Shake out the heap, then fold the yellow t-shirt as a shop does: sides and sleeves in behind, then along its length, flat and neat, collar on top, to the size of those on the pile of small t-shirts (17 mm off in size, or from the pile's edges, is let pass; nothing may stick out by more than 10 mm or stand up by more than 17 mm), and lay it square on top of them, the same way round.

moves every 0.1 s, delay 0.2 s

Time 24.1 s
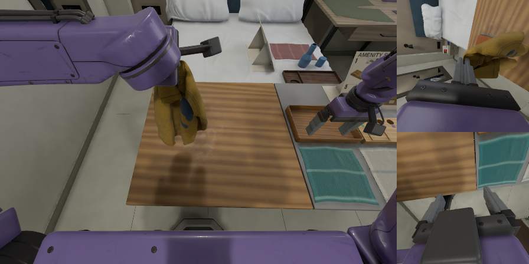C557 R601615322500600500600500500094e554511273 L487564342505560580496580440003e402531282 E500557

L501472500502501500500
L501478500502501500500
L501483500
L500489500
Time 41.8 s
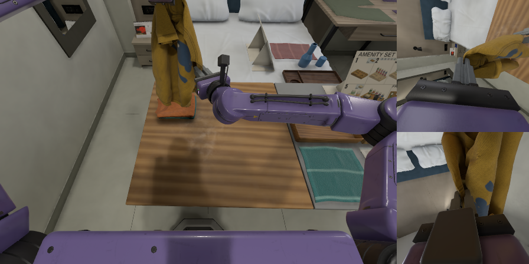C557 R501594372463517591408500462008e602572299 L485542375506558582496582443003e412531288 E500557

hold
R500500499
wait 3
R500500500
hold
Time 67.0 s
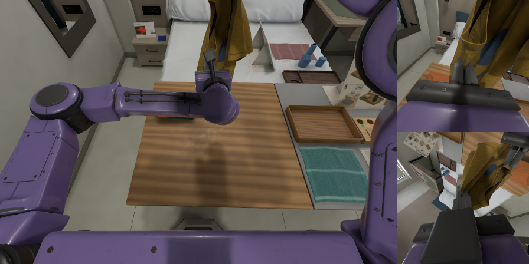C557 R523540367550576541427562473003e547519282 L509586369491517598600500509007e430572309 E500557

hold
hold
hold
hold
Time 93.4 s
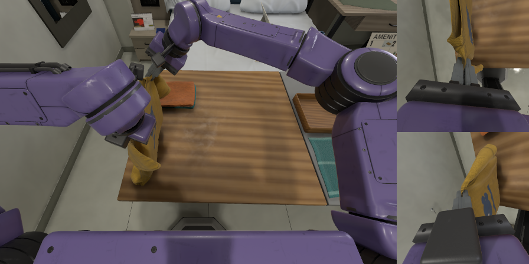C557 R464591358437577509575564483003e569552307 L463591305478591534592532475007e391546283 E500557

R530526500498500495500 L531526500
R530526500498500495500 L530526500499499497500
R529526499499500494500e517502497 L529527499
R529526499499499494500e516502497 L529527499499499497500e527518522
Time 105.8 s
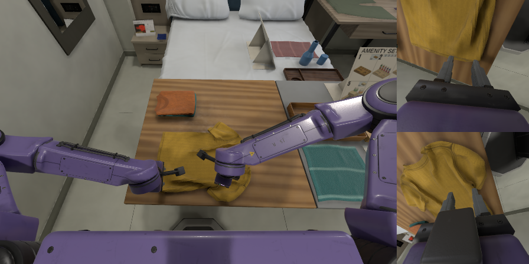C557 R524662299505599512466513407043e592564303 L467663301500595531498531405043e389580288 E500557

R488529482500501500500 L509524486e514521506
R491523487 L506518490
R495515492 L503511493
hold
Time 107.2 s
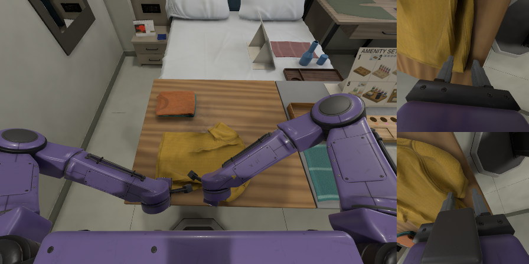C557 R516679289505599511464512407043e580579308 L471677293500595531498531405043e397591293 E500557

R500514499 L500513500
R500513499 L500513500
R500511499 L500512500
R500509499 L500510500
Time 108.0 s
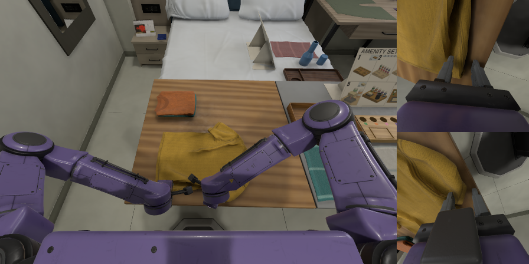C557 R516686289504599511464512407043e578584308 L471684293500595531498531405043e398595293 E500557

hold
R501502500500500500493 L500504500500500500493
R501500500500500500487 L500502500500500500488
hold
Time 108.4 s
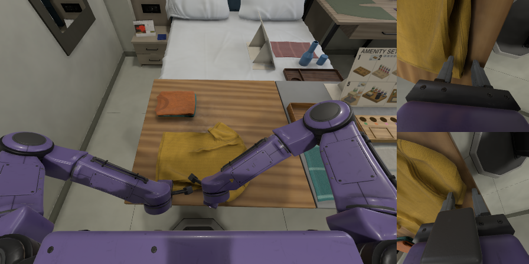C557 R516686289504599511464512407043e579584308 L471684293500595531498531405043e398594293 E500557

L501501503
hold
R500500501500500500495 L500501501501500500493
L500502501
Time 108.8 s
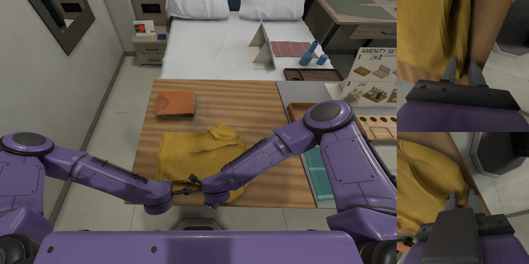C557 R517685288504599511464512407030e579584308 L471684292500595530498530405031e398595293 E500557

R500500501500500500497
R500500500 L500501500
hold
hold
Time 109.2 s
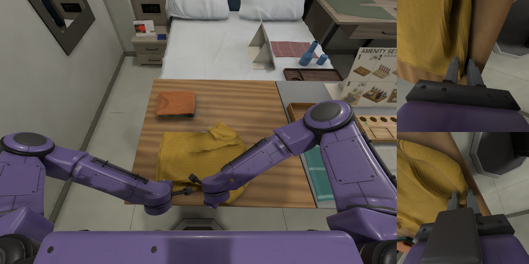C557 R517685288504599511464512407022e579584308 L471685293500595531498531405023e398595293 E500557

R500500500500500500497 L500501500500500500495
L500502500
R500501500500500500497
hold
hold
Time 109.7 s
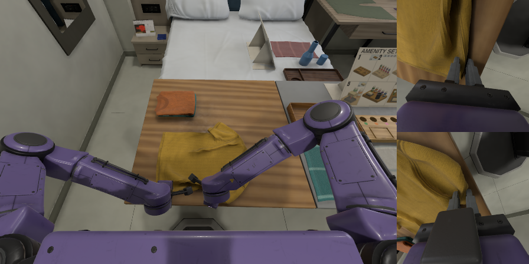C557 R517685288504599511464512407016e579584308 L471685293500595531498531405018e398595293 E500557

R500500500
R500500500500500500497 L500501500500500500494
L500502500
R500500500500500500497
hold
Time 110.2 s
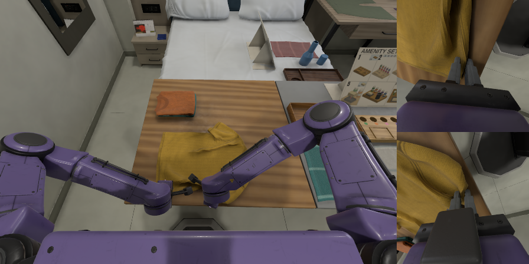C557 R517686288504599511464512407013e579584308 L471685293500595531498531405012e398595293 E500557

R500500500500500500503
hold
R500501500500500500496 L500501500500500500496
L500502500
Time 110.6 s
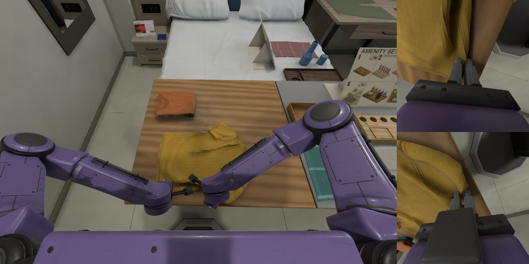C557 R517686288504599511464512407012e579584308 L471685293501595531498531405012e398595293 E500557

R500501500500500500497
hold
R500501500500500500505
hold
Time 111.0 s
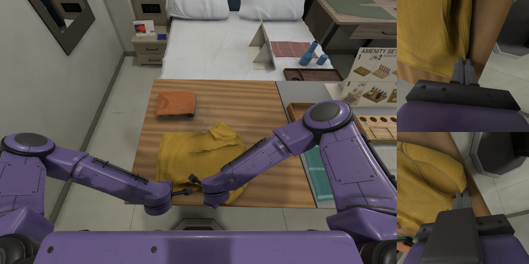C557 R516686288504599511464512407003e579584308 L471685293501595531498531405006e398595293 E500557

R500500501500500500495 L500501500500500500495
hold
hold
R500501500 L500502500
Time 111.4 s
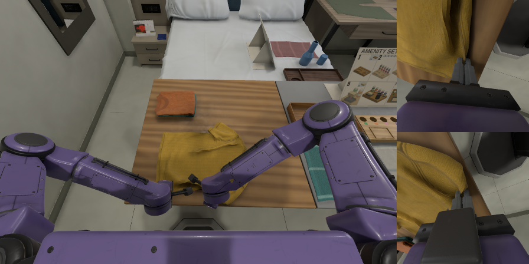C557 R516686288504599511464512407003e579584308 L471685293501595531498531405002e398595293 E500557

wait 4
R500498500 L500499500
R500494499 L500496500
R500490499500499500500 L500492500
R500486498501499501500 L500488500
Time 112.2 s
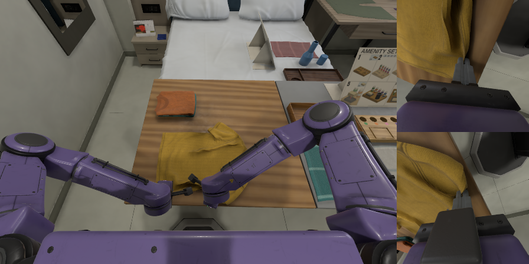C557 R516686288504599511464512407003e579584308 L472685293501595531498531405002e398595293 E500557

R500485496502498502500 L500487499499501498500
R499486495503497503500 L501488499498501497500
R499487494503496504500 L501489498497501496500
R498488494503495504500 L500490498497501495500
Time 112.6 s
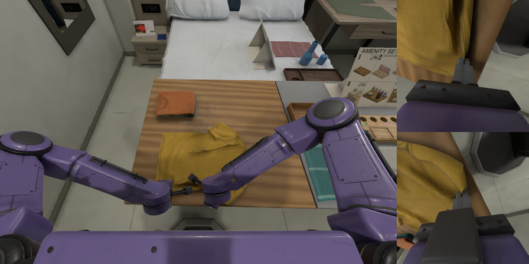C557 R516682288503599512465512407003e579581308 L471682293501595531498531405002e397593293 E500557

R498489493503495504500 L500491497497502494500
R498491491503495504500 L499492497497502494500
R499493490503495504500 L499493496497502495500
R499494489503495504500 L499494495497501495500
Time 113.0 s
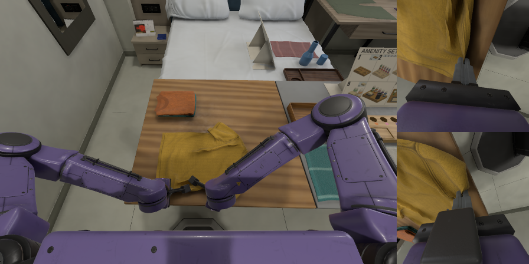C557 R516678286498599515469514406003e581579308 L472679292506596528498528404002e393591290 E500557

R499496490503496504500 L499496496498501496500
R499497492503497503500 L499498497498501497500
hold
L499500499
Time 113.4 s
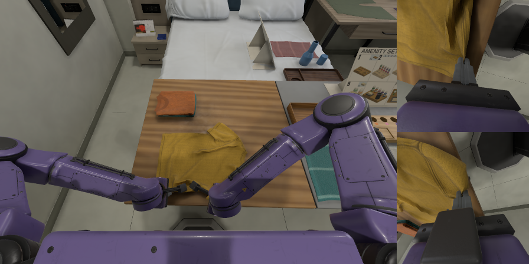C557 R516676283493598519473516405003e582578308 L471677291512596525498525403002e389589286 E500557

R500500499
hold
hold
R501498501499499501500 L498500500499500499500
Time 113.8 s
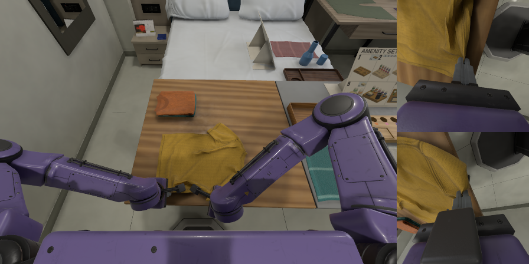C557 R515675281491598520474517405003e581578308 L471677290514596524498524403002e388589285 E500557

R502495502 L496499500498500499500
R503492504498498502500 L492498500497500499500
R504488505497497503500 L489496501496500499500
R504486507496497504500 L488495502495500498500
R503484509495497504500 L488494503495500498500
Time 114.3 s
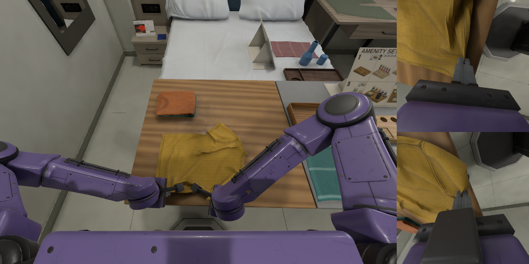C557 R516674282490598519475516405003e583577307 L470677290515596522498523403002e386588284 E500557

R502484511495497503500 L490494504495500498500
R501485512496497502500 L493494504494500499500
R501486513496497501500 L495494506494500499500
R501486515496498501500 L497493507494500500500
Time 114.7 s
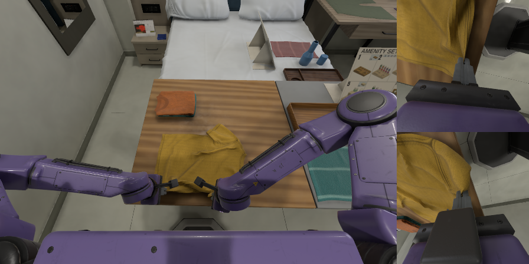C557 R517670285486598514478510403003e591572304 L466675291516597517498518402002e381585279 E500557

R501486516496498501500 L498493509494500500500
R500486517497498501500 L499492510494500500500
R500487517497497501500 L500492512493500500500e502496503
R500488518497497500500 L500491514493500500500
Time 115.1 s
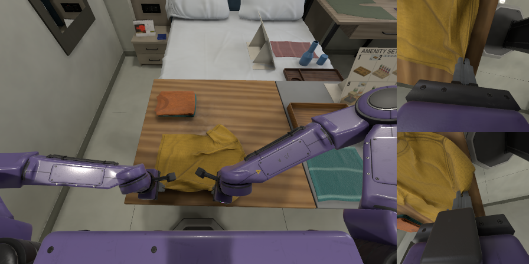C557 R517665289484598509480506402003e596567302 L465673293517598511498512401002e380583278 E500557

R500490517497497500500 L500492514494500500500
R500491517497498500500 L501492514495500500500
R500493514497499501500 L501493512496500500500
R500494511498499501500 L501494509497500500500
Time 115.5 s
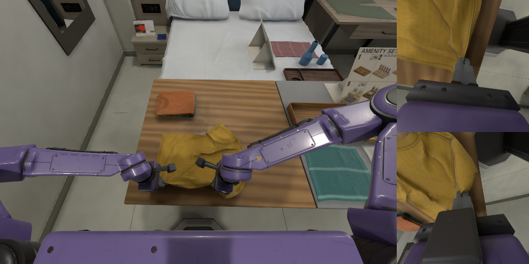C557 R517661295484598505483503401003e598564300 L465670297517598504498504400002e381581279 E500557

hold
R499498503
L500500501499500500500
hold
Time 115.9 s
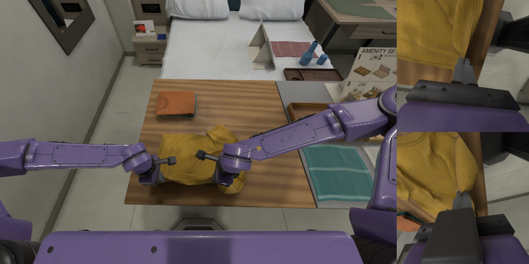C557 R517659299483598503484500401003e599562299 L465668300517599500498501400002e382579280 E500557

hold
hold
hold
R501500503498499500500 L500500501499500500500
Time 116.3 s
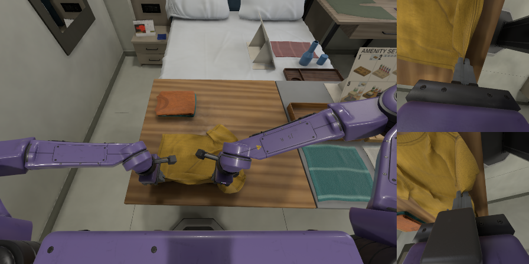C557 R517659299483598503484500401003e599562299 L465668301517599500498500400002e382579281 E500557

R501501506497498500500 L500501503497500500500
R502501511495497500500 L500502507495500500500
R502502514493496501500 L500503509493500500500
R503503518491495501500 L500504512492500500500
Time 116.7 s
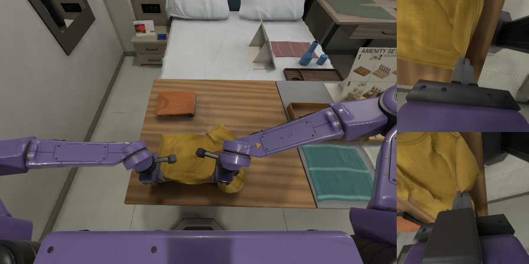C557 R517659300483598501485498401003e599562299 L465668301517599498498498400002e382579281 E500557

R503505521489494501500 L500505513490500500500
R503506522488494501500 L500506513489500500500
R503507523488494501500 L500506513489500500500
R502508522488494501500 L501507513489500500500
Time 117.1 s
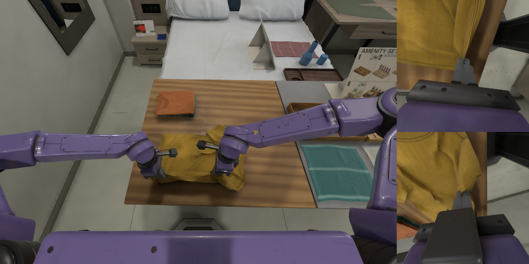C557 R518660306482598490491488401003e600564299 L465670305517598489498489401002e384580284 E500557

R502509521488493501500 L501507512489500500500
R502510519489493500500 L501507511489500501500
R502512519489493498500 L501507510489501502500
R502513518489492497500 L500508510489501503500
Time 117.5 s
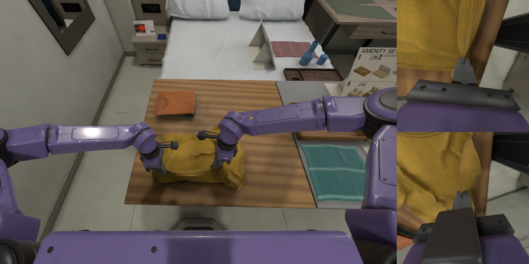C557 R519663313483596476498475403003e597568301 L465672309517596477498477403002e388581288 E500557

R502515517489492497500 L500508509489501503500
R502517517490492497500 L500509509489501503500
R501519516490492497500 L501509508489501503500
R501522515490492496500 L501510508489501504500
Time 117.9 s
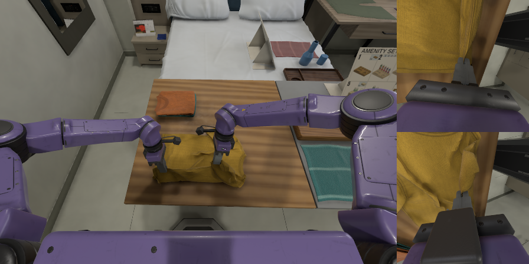C557 R520667318488592463505463407003e590572305 L465675312514593465498465406002e394582293 E500557

R501523514490492496500 L500511507489502504500
R500524512492494496500 L500512506490502504500
R500523510493495496500 L500513505492502503500
R500520507495496497500 L501511504494501503500
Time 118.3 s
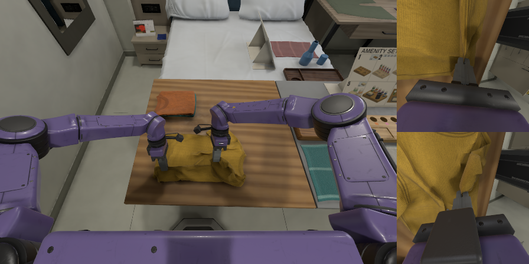C557 R520674323496588452511453413003e580578308 L465678315509588454498454411002e401585298 E500557

R500516505497497498500 L501509502496501502500
hold
hold
R500502501500499500500
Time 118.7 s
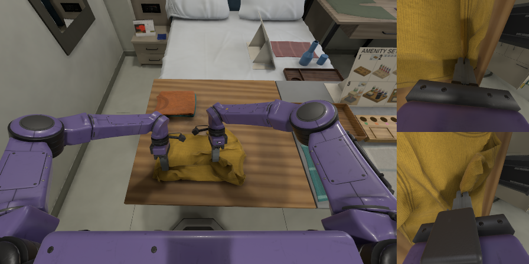C557 R520680326501585447513447416003e571585309 L465681316506585448499448415002e407588300 E500557

L500500500499500500500
R500500500
hold
hold
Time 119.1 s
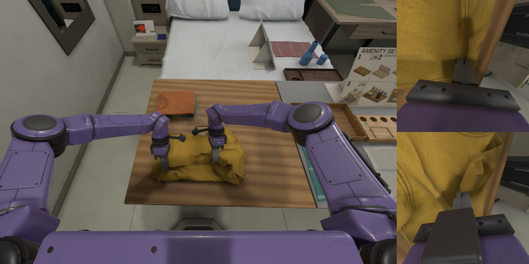C557 R520681326501585447513447416003e570586309 L465682316506585447499447415002e408588301 E500557

L500500500
hold
R500500500499500500500
hold
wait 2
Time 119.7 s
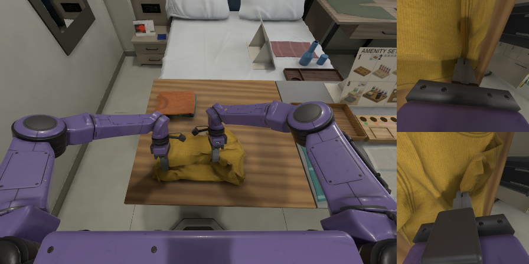C557 R520681326501585447513447416003e570586309 L465682316506585447499447415002e408588301 E500557

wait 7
R500499502500500500511 L500499502500500500512
R500498505500500500523 L500498505500500500524
R500497508 L500497508
R501495510 L500495510
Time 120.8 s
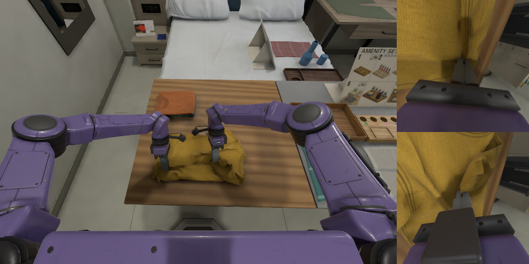C557 R520681326501584446513447416003e569586309 L465682316506585447499447415015e408588301 E500557

R500493511 L500493512
R500490513500500500504 L500490514500500500504
R500484515 L501484515
R502478517501500500500 L500478516
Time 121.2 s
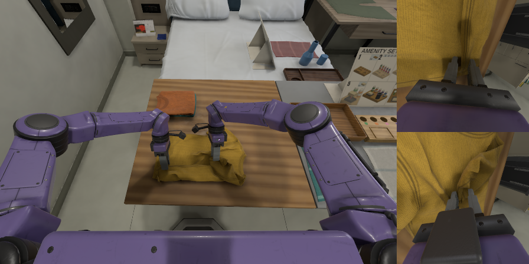C557 R520680329501584446513447416026e568586309 L465680319506585447498447415026e410588302 E500557

R509479513503501500500 L496478512503500500500
R518482508506502500503 L490482509506500500503
R532483503510504501500 L481483505510500500500
R543482501513505501500 L474481504513500499500
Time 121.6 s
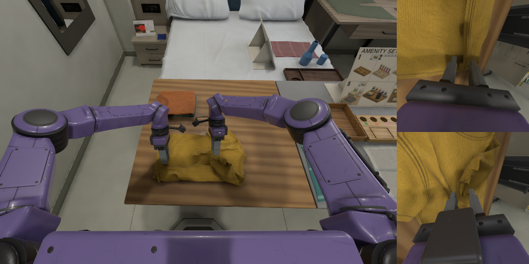C557 R521674334501585447513447416030e567583309 L465675324506585448498448415030e410585302 E500557

R550480501515506502500 L469479504515500499500
R553478501516506502504 L467478504516500499504
R554478501517506502500 L467478504517500499500
R554478501517506502500 L466477504517500499500
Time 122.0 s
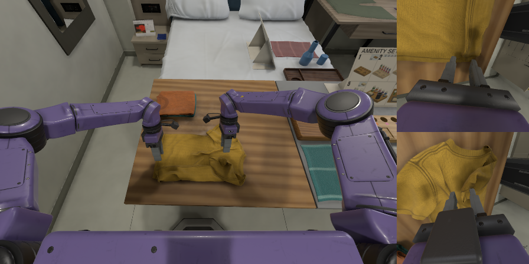C557 R533669335498591458509459409033e584574307 L458669326506591459498459409033e401579298 E500557

R553478501517506502500 L466477504517500499500
R552478501516506502503 L467477504516500499503
R545481500513506501500 L472481504514500499500
R536485500510505501500 L478485503511500500500
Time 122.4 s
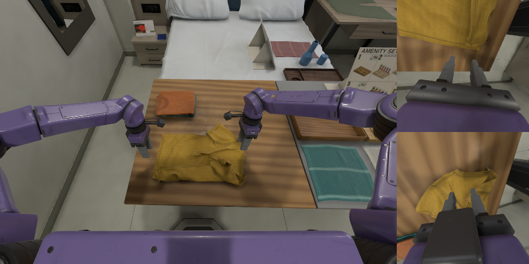C557 R550662336494597477504477403037e604566297 L447662327508597477498477403037e388573288 E500557

R522491500 L487491502507500500500
R511495501503501500500
hold
hold
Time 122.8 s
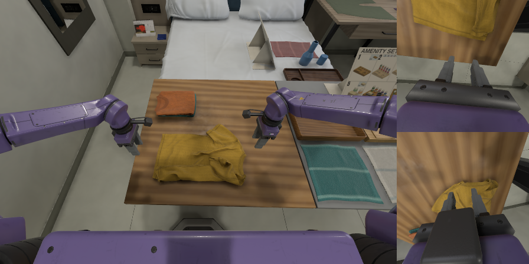C557 R563656336491599490498490401040e616562286 L439656328508599490498491400040e380570279 E500557

R500500500 L499500500
hold
R499500499501500500497 L501500499500500500497
R494500495502501500500 L506500497
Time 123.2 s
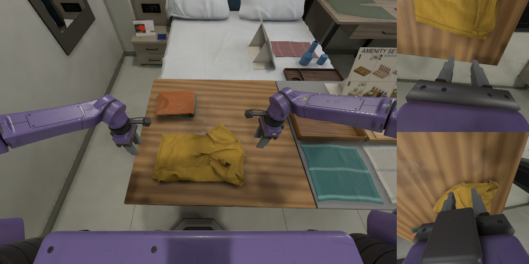C557 R564656336491599491498491400040e617562285 L439656328508599491498492400040e380570277 E500557

R487501489503502499496 L512500493501500501494
R476501481506503498500 L521501487
R467502474508504497494 L529502481502500502494
R459503469511506496500 L536505477
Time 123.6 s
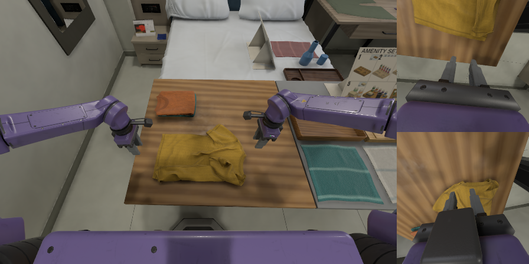C557 R561656334492599493497493400033e617562284 L441656327508599492498492400033e380570278 E500557

R455505467513507496494 L540507475502500502493
R454507468513507496500 L540510475502500502500e516507520
R456509470514507497494 L539513476503500502494
R460511474514508497500 L537515478503500502500
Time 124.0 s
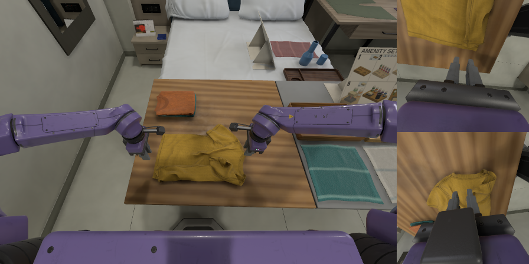C557 R549657325496600506491505401021e615560286 L452658320506600494498494400020e383570282 E500557

R464513476514508496494 L534517480503500502495
R469514481514508496500 L530518483502500502500
R474515485514508496500 L526520485502500502493
R479517490514508496500 L522521488502500502500
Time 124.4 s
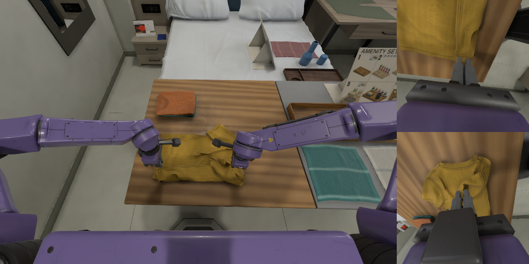C557 R536661317502598521484521404008e606561295 L464663313503600497498497400007e389573289 E500557

R483518493514507496492 L519522490503500502500
R488522497512506497500 L516525493
R491525499509504498500 L513529495
R495530502 L510532496
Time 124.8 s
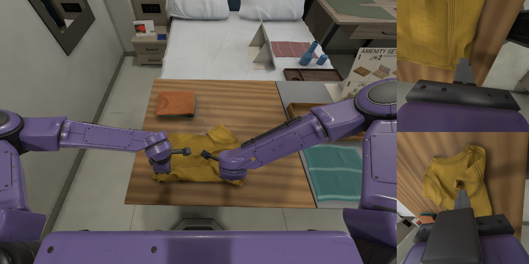C557 R530667313509593535477536410000e592564303 L471670309500600499498499400000e396577295 E500557

R497532505 L507533497
R499530505 L505528498
R500525505 L503522499
R501516506 L502514499
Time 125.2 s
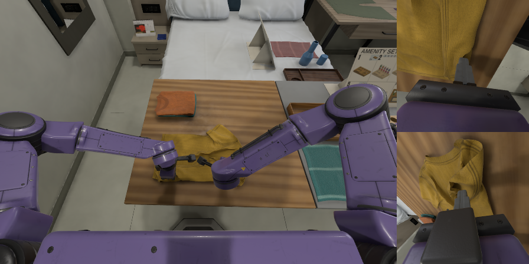C557 R528676314512591540475542413000e584571307 L474680308500600500498500400000e402582298 E500557

R501508510
R503503516
R505501521500501500500
R506501524
